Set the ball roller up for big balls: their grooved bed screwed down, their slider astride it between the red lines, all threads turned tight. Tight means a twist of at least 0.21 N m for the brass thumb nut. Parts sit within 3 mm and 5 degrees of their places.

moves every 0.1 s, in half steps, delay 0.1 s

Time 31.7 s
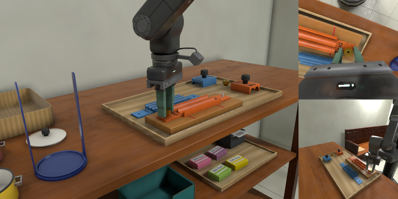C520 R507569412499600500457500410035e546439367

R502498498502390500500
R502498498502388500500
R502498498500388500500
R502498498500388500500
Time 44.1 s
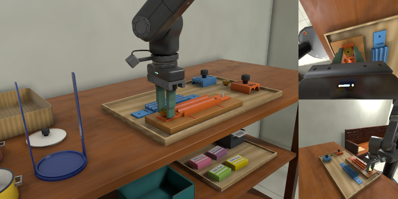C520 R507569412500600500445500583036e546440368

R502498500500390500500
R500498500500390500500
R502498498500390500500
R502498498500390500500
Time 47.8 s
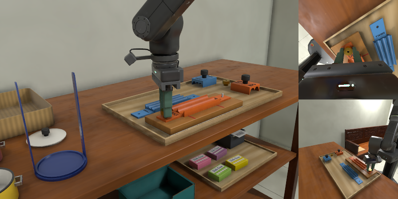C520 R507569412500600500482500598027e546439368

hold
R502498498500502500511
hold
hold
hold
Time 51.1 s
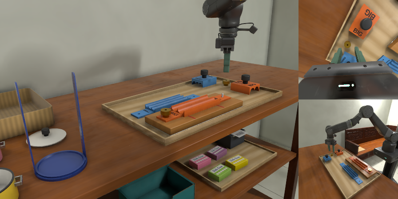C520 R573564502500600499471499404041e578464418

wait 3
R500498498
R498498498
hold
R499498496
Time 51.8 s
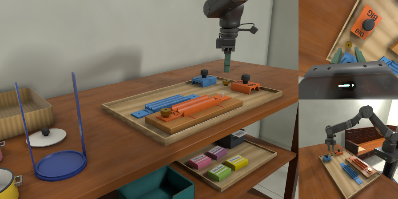C520 R573564502499600500471500404041e579465418

hold
hold
hold
R498514498
R498532498
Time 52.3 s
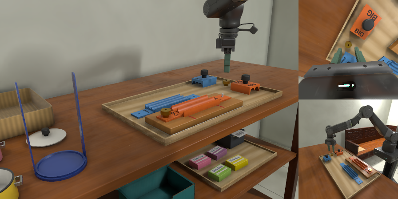C520 R573564502499600500471500404041e579465418

R500546498
R501550496
R501542496
R498530498500500500460
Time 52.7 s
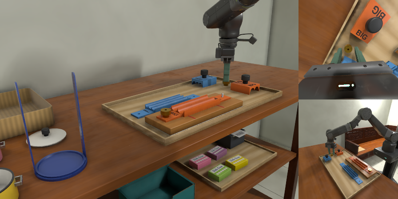C520 R573574502500600500471500404041e578469421

R500514498
hold
R500498498
hold
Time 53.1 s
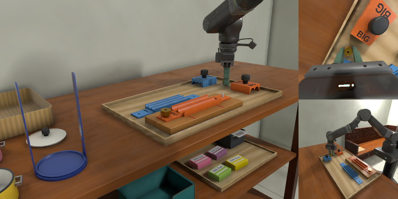C520 R573577502499600500471500404027e578471422

hold
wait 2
R499474496500496500500
R495450489500486500500
R490436470502464500500
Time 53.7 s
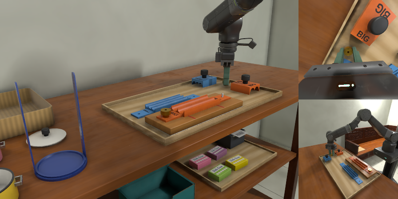C520 R573576502500600500472499404027e578470421

R483440449500440500500
R477454434500420498500
R474472426500410498500
R473484421500408500500
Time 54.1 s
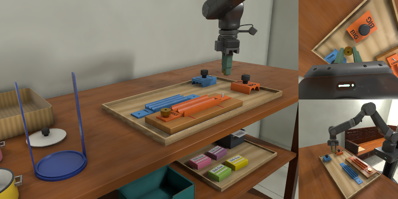C520 R570564492500600500514500401027e577458413

R473490419500408500500
R473496419500406500500
R471498419500406500500
R471498419500408500500
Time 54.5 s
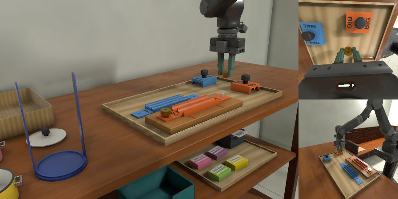C520 R564562475500600500574500433027e575447402

R473498419500408500500
R473498419498408500500
R473498421498414500500
R477498432500436500500
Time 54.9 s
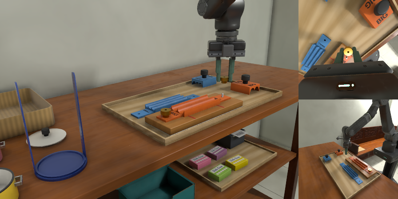C520 R558562458500600500600500496027e572440392

R483498447500458500500
R492498471500480500500
hold
R500498498500500502500
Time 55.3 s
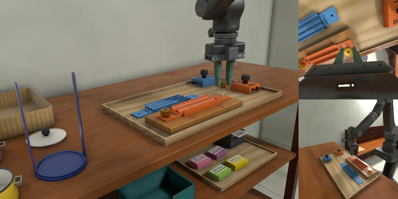C520 R554562447500600500595500531027e571436385

hold
hold
R500510500
R500522500
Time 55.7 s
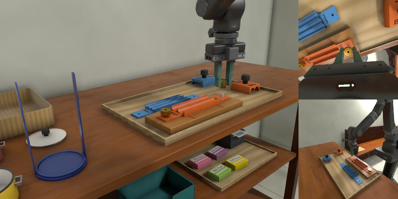C520 R554562447499600500595500531027e571436385

R502524500
R502518498
R500514498
R500512498
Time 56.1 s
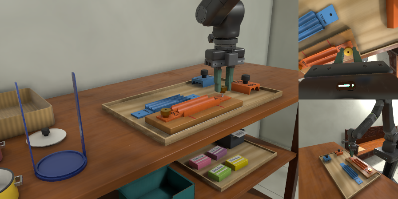C520 R554566447499600500595500531027e570438388

R500510498
R500506498500508500500
R500502498500546500500
R500502498500588500500
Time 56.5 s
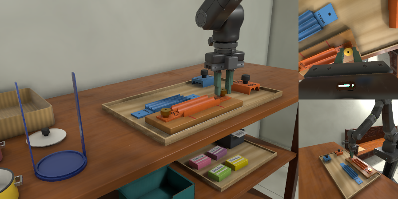C520 R554569447500600500596500528027e569439389

R500502498500608500500
R500502498500612500500
R500502498500612500500
R500502498500614502500
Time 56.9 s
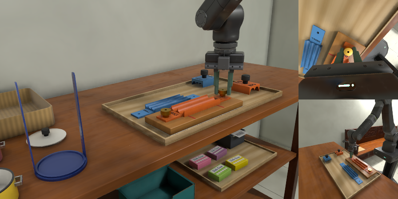C520 R554569447500600500591500458027e569439389

R500502498500614502500
R500502498500612500500
R500502498500612500500
R500502498500614502500
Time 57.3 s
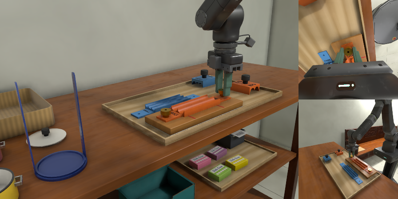C520 R554569447500600500529500404027e569439389

R500502498500614502500
R500502498500614502500
R502502498500612500500
R502502498498612500500
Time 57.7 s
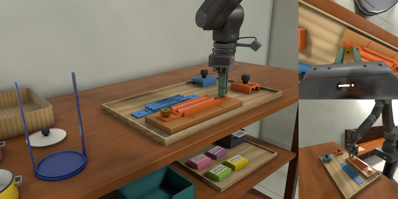C520 R554569447500600500448500414027e569439389

R500502498500614502500
R500502498500614502500
R500502498500612502500
R501502496500612500500
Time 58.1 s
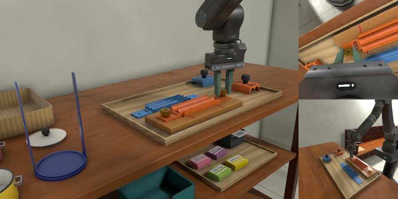C520 R554569447500600500402500481027e569439389

R501502496500614502500
R501502496500614502500
R500502498500614502500
R500502498500614502500
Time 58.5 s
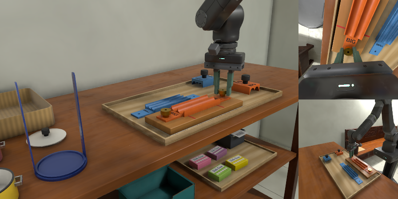C520 R554569447500600501420500560027e569439389

R500502498500612502500
R500502498500612502500
R500502498500614502500
R500502498500614500500
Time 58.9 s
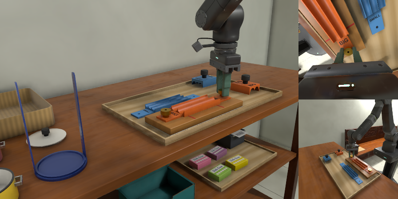C520 R554569447500600500491500600027e569439389

R500502498500612500500
R500502498500606500500
R500502498500568500500
hold
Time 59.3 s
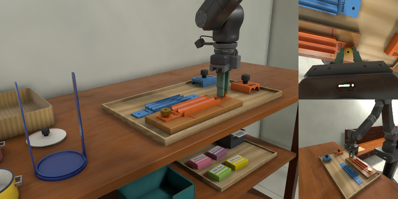C520 R554569447500600500567500574027e569439389

hold
hold
R500502498500500502510
R500502498500500502508
